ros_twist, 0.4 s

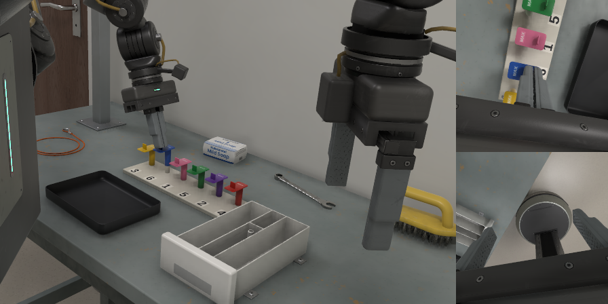R 456 11 1022, 0 0 -100, 0 -100 0, 110. L 256 610 845, 25 -24 -94, -70 -72 0, 1. Camera 293 -397 1222, 10 93 -36, 99 -7 8

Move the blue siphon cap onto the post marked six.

right_twist: {linear: {x: 0.000, y: 0.000, z: 0.000}, angular: {x: 0.00, y: 0.00, z: 0.00}}
right_gripper: {position: 0.110}
left_twist: {linear: {x: 0.002, y: 0.002, z: 0.024}, angular: {x: 0.00, y: 0.01, z: 0.00}}
left_gripper: {position: 0.000}
